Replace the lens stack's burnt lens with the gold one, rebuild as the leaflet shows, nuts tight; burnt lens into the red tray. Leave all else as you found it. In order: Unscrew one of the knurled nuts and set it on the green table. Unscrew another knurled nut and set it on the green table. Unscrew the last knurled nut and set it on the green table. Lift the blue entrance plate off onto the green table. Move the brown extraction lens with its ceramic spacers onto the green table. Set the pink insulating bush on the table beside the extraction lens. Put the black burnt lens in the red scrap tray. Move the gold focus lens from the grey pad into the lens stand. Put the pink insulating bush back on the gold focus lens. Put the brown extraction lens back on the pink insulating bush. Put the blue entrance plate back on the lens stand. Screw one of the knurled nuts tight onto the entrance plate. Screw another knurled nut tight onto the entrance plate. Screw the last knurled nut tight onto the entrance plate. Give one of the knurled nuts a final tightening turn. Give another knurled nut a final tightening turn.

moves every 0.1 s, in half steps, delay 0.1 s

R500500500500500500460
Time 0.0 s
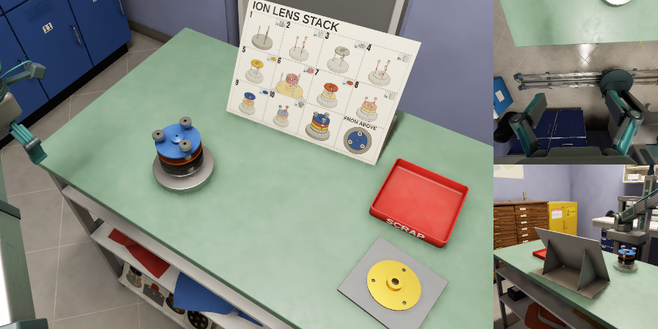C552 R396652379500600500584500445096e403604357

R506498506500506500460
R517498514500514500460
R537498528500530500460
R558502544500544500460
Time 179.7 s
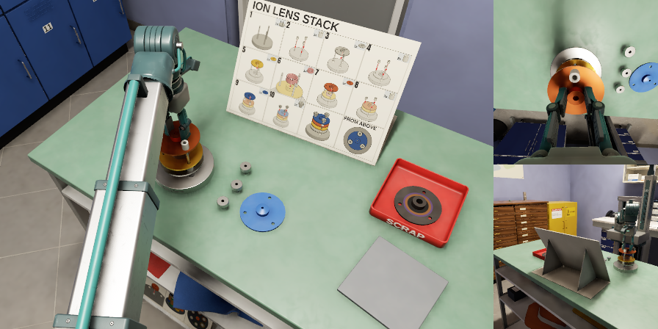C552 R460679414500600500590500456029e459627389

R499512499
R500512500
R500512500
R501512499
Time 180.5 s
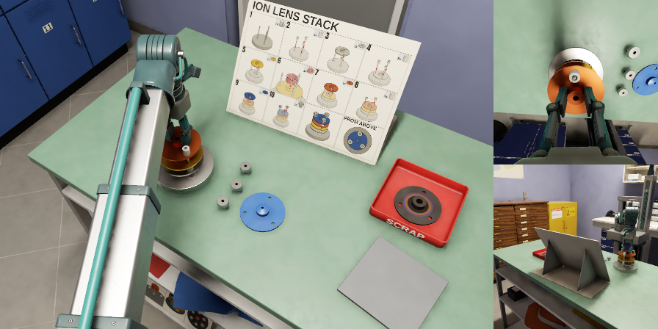C552 R460684414500600500590500456029e459632389

R500510500
R500510500
R500508500
hold
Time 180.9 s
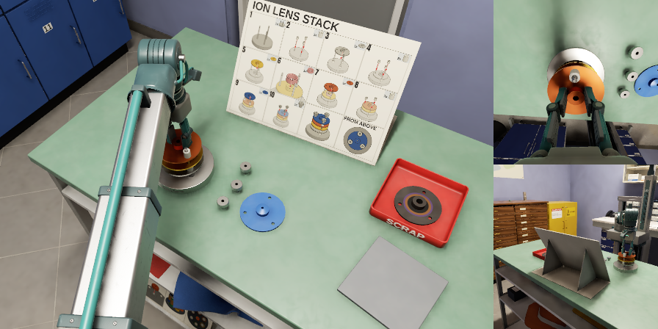C552 R460686414500600500590500456029e459634389

hold
hold
R499502499500500500510
R499502499500500500507
hold
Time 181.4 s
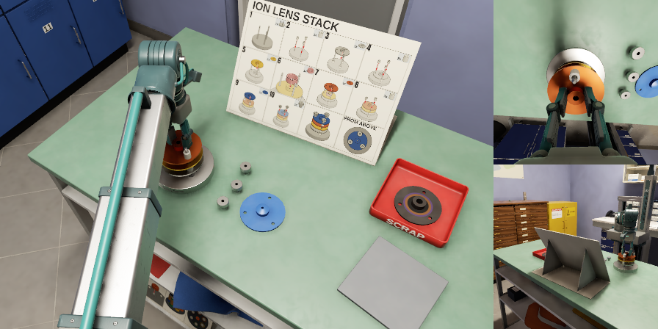C552 R460687414500600500590500456029e459634389

hold
R500500500
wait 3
R500480500
R500460500
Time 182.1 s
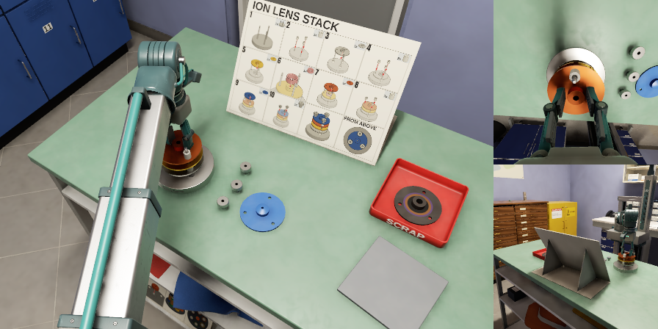C552 R460687414500600500590500456037e459634389

R504434499
R510422493500500500503
R533426479
R555440462
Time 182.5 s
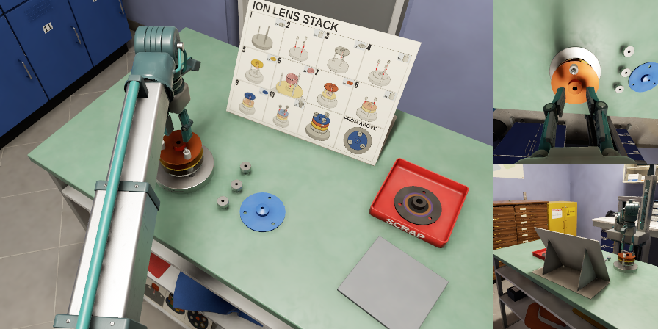C552 R461677413500600501590500456037e459627389

R584466442
R601488431
R609510425
R611526424
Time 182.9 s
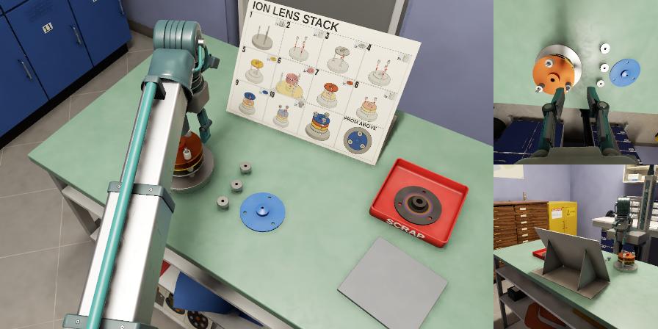C552 R474672405500600501590500456040e469621382

R611540424
R609550425
R603560428
R599568432
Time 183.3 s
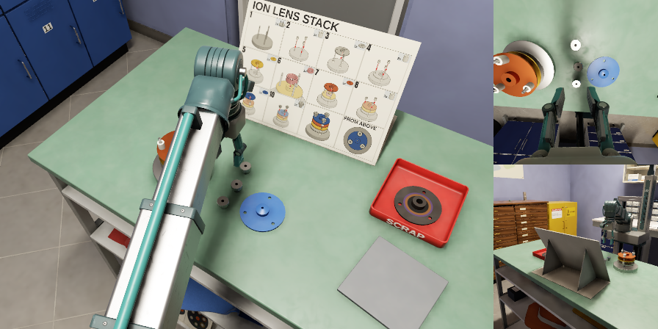C552 R491678393500600500590501456040e484626370

R586580439499498499500
R574586449
R550578465
R528564480
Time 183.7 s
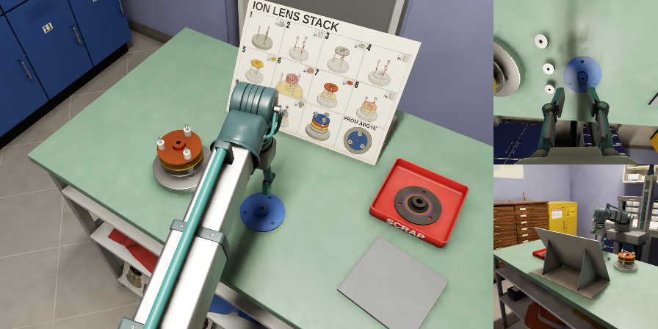C552 R505690383500600500590500457040e496636361

R511542492
hold
hold
hold
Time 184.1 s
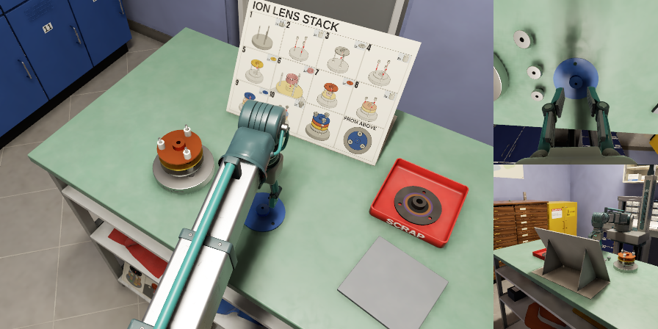C552 R507697382500600500590500457040e499643358

hold
R500516500
R500532500
R500548500
R500556500
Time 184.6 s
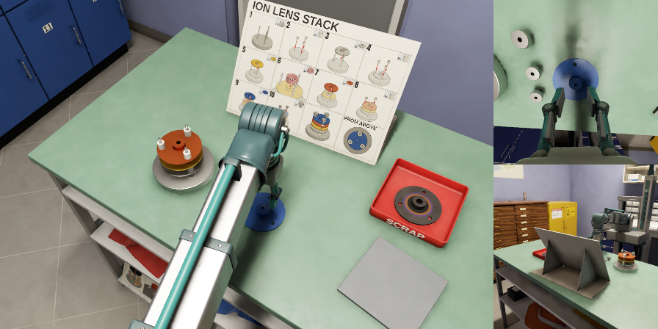C552 R508699381500600500590500457040e499645358

R500548500
R500538500
R500522500
hold
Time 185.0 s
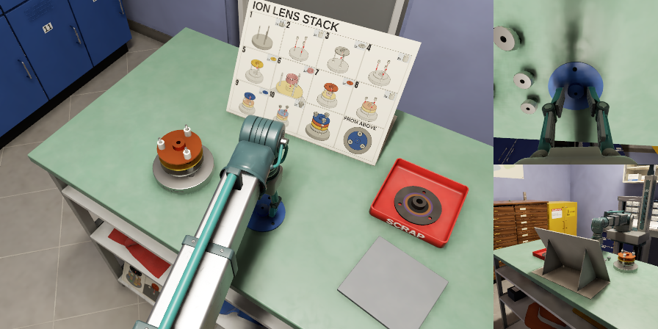C552 R508707382500600500590500457040e499652358

hold
R500502500500500500460
hold
hold
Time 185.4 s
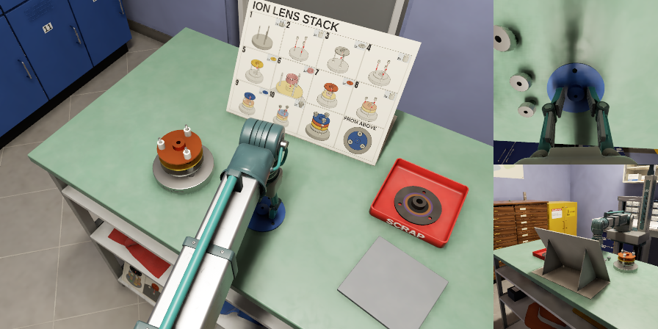C552 R508708382500600500590500457040e499653358

hold
hold
hold
hold
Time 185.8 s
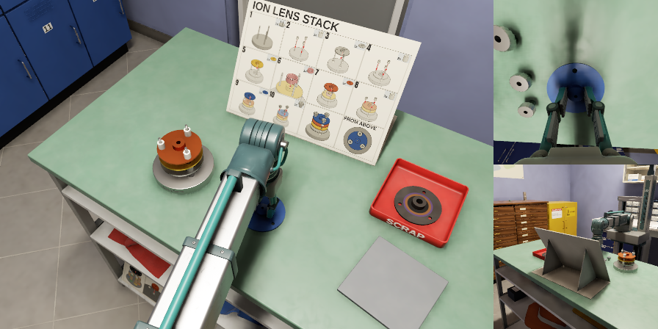C552 R508708382500600500590500457029e499653358

hold
R500482500
R500458500
R499424501
R497394503
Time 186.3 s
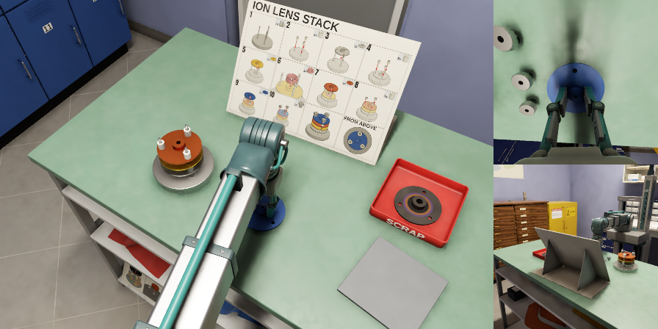C552 R508706382500600500590500457029e499651358

R491376506
R486366508
R479364513
R470364518
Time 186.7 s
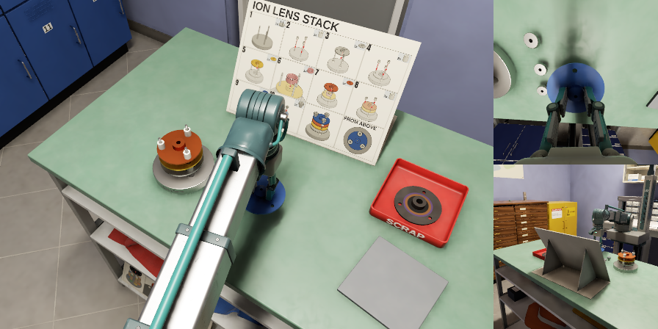C552 R507689382500600500590500457029e498636359

R457370528
R442380538
R425402549
R408426561
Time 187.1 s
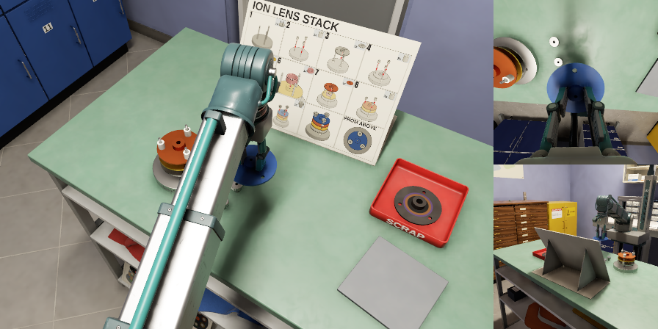C552 R501667386500600500590500457029e493618363

R397460569
R389490573
R387520573
R388540572
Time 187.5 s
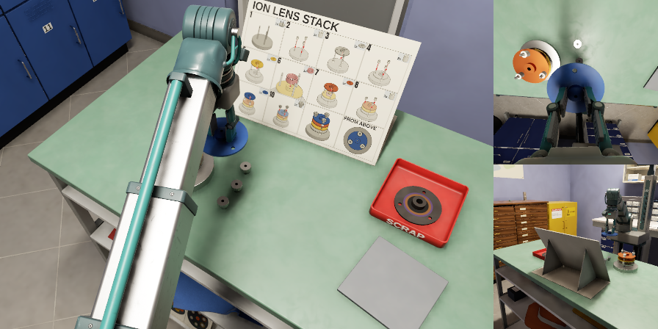C552 R485659396501600500590499457029e480610373

R394558569
R402568563
R419566552
R438560539
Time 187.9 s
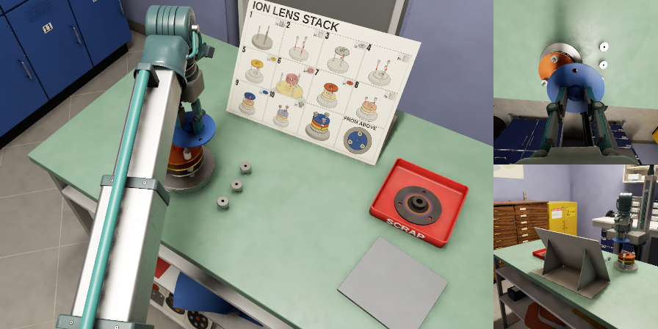C552 R468666407501600499590499457029e465616384

R462548524
R480538514
R493524504
hold
